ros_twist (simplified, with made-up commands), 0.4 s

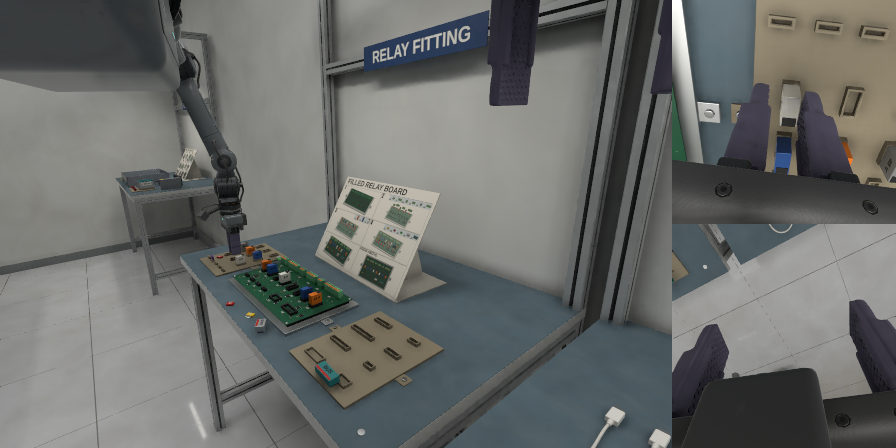R 330 -360 462, 0 0 -100, 0 -100 0, 94. L 156 610 60, 0 0 -100, -20 98 0, 24. Base. Camera 115 -525 443, 31 91 -28, 94 -34 -4

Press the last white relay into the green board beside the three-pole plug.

right_twist: {linear: {x: 0.000, y: 0.000, z: 0.000}, angular: {x: 0.00, y: 0.00, z: 0.00}}
right_gripper: {position: 0.094}
left_twist: {linear: {x: 0.032, y: 0.027, z: -0.009}, angular: {x: 0.00, y: -0.01, z: 0.14}}
left_gripper: {position: 0.024}
cmd_vel: {linear: {x: 0.000, y: 0.000}, angular: {z: 0.000}}
